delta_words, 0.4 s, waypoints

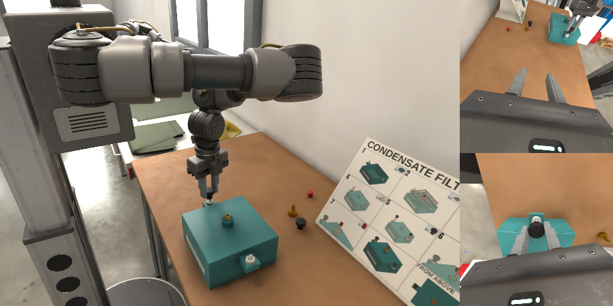R -62 510 695, 0 100 0, 74 1 67, 30. L -63 419 1127, 33 53 -78, -92 -1 -40, 40. Base. Camera 1454, 0 48 88, 100 0 0

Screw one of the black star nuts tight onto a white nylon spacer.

R down 3 away 1 tipaway 0 close 6 L right 0 B500500500
